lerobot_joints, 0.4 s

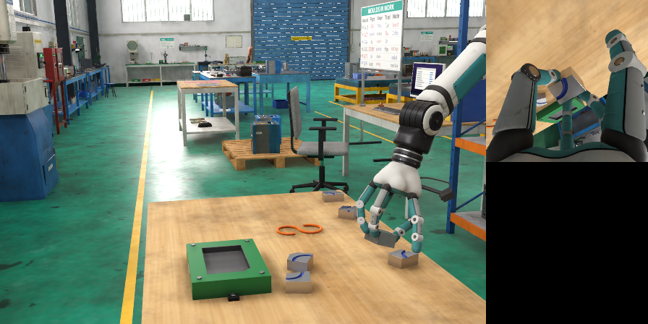R joints -3 41 82 -2 33 21, 783 40 137, 40 0 -92, 88 -27 39, 41, tips 0 -31 146, 89 -29 145, 16 22 145, -16 23 145, -89 -29 145. Torso joints 669. Base. Camera 1524 820 520, -46 -86 -21, -88 48 -2
{"j1.pos": -3.5, "j2.pos": 41.0, "j3.pos": 82.2, "j4.pos": -2.1, "j5.pos": 33.0, "j6.pos": 20.7, "grip.pos": 26, "thumb_x.pos": 0.0, "thumb_y.pos": -30.9, "thumb_z.pos": 146.0, "index_x.pos": 89.4, "index_y.pos": -29.2, "index_z.pos": 144.8, "middle_x.pos": 15.6, "middle_y.pos": 21.8, "middle_z.pos": 144.9, "ring_x.pos": -16.1, "ring_y.pos": 22.5, "ring_z.pos": 144.8, "little_x.pos": -89.4, "little_y.pos": -29.4, "little_z.pos": 144.8, "t1.pos": 669.2, "forward.pos": 0.0, "left.pos": 0.0, "turn_left.pos": 0.0}

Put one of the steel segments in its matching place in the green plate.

{"j1.pos": -8.0, "j2.pos": 56.2, "j3.pos": 54.9, "j4.pos": -1.6, "j5.pos": 53.3, "j6.pos": 13.2, "grip.pos": 17, "thumb_x.pos": 0.0, "thumb_y.pos": -14.7, "thumb_z.pos": 138.7, "index_x.pos": 89.4, "index_y.pos": -29.3, "index_z.pos": 144.7, "middle_x.pos": 14.3, "middle_y.pos": 11.2, "middle_z.pos": 140.3, "ring_x.pos": -15.2, "ring_y.pos": 11.5, "ring_z.pos": 140.8, "little_x.pos": -89.5, "little_y.pos": -29.4, "little_z.pos": 144.7, "t1.pos": 669.3, "forward.pos": 0.0, "left.pos": 0.0, "turn_left.pos": 0.0}
